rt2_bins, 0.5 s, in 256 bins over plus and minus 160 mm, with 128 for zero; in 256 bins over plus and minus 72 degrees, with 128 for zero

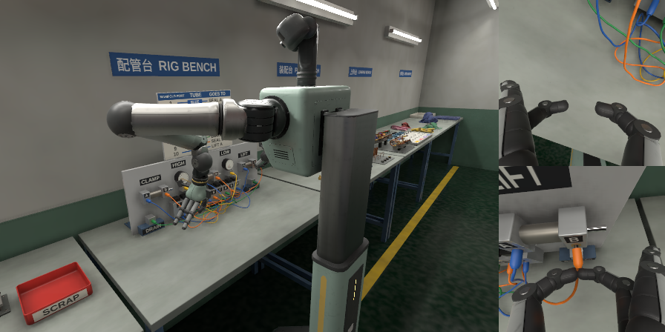R 577 -343 152, 61 0 -79, -1 -100 0, 0, tips 0 -14 128, 23 94 137, 0 1 129, -23 98 133. L 375 260 138, 20 7 -98, 32 -95 -1, 36, tips 0 28 130, 23 -96 135, 0 -26 131, -23 -102 129. Base. Camera -458 797 637, 67 -68 -29, -72 -70 -2

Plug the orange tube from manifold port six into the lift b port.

0 139 127 129 128 128 128 255 128 133 124 128 121 132 128 121 120 128 121 133 128 128 128 128 128 128 182 128 128 128 128 128 128 128 128 128 128 128 128 128 128 128
